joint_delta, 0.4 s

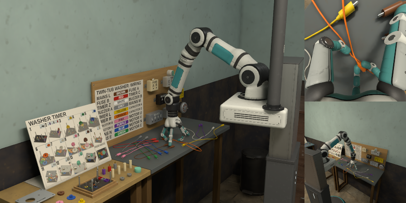R joints 17 56 101 -1 27 -10, 528 -149 1, -7 1 -100, 99 -11 -7, 40, tips 0 -32 132, 112 -36 130, 11 23 129, -11 24 129, -113 -36 129. Torso joints 794. Base. Camera -268 1811 721, 42 -88 -22, -90 -43 0

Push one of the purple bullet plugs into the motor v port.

R499494505492498509502t500502500i500499500m503501501r497500501l502500502 B500500500
